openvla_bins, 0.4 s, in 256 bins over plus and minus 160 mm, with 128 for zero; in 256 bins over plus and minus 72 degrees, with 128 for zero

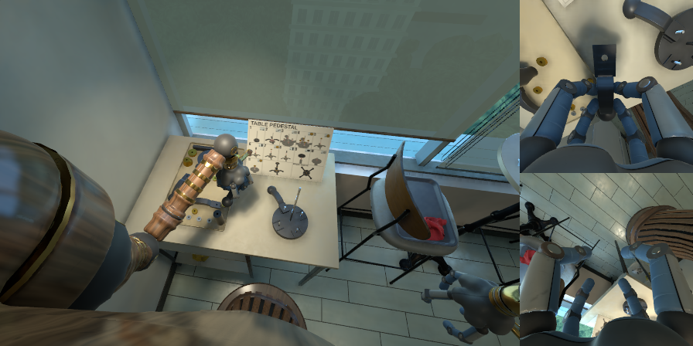R 558 395 660, 0 55 84, -95 -26 17, 80, tips 0 -50 179, 50 0 179, 0 50 179, -50 0 179. L -105 68 983, 3 57 82, 99 -11 3, 33, tips 0 27 178, 26 -5 177, 4 -26 177, -25 4 176. Base. Camera 1902, 0 -55 -84

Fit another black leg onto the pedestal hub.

128 128 128 128 128 128 104 128 128 128 128 128 128 128 128 128 128 128 128 152 189 99 134 143 145 23 128 128 128 128 129 128 127 128 128 129 126 127 128 128 128
